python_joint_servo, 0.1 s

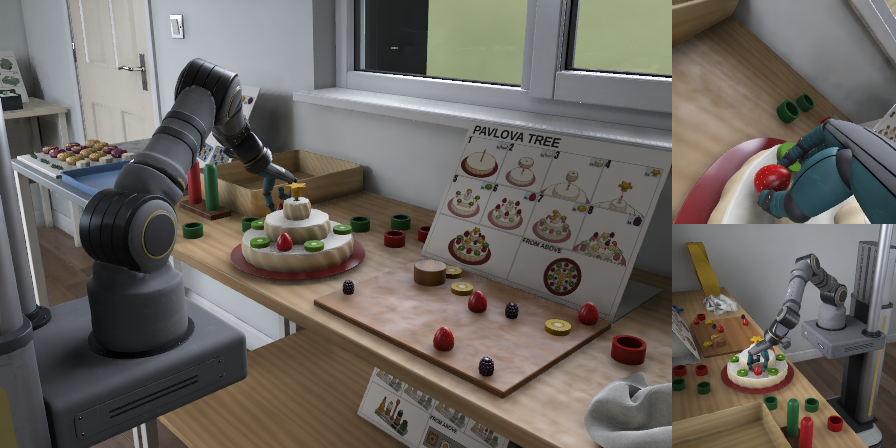R joints -20 46 31 77 -66 60 95, 536 292 79, 0 0 -100, 94 -34 0, 14, tips 13 22 104, 13 58 105, 5 38 53. Torso joints 468. Base. Camera -300 -832 515, 63 71 -32, 75 -67 -1
arm.servo_j([-0.350, 0.809, 0.538, 1.340, -1.157, 1.040, 1.653])
arm.gripper.move(0.014)
arm.move_thumb(0.013, 0.022, 0.104)
arm.move_index(0.013, 0.058, 0.105)
arm.move_middle(0.005, 0.038, 0.053)
torso.move(0.468)
base.move(0.000, 0.000, 0.000)

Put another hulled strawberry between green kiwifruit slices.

arm.servo_j([-0.354, 0.819, 0.530, 1.346, -1.167, 1.027, 1.664])
arm.gripper.move(0.013)
arm.move_thumb(0.013, 0.021, 0.104)
arm.move_index(0.013, 0.059, 0.105)
